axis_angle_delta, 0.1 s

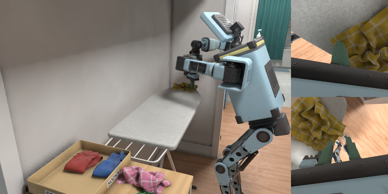R 481 -269 1032, -1 0 -100, -41 -91 0, 33. L 437 -119 911, 0 0 -100, 85 -53 -1, 0. Base. Camera -265 1605 1466, 53 -79 -33, -83 -55 -1

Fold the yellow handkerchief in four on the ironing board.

right position: 0.0 0.0 0.0
left position: 0.3 -0.2 0.0; rotation: -0.71 0.00 0.71 0.7; gripper: 4.0
base: 0.0 0.0 0.0
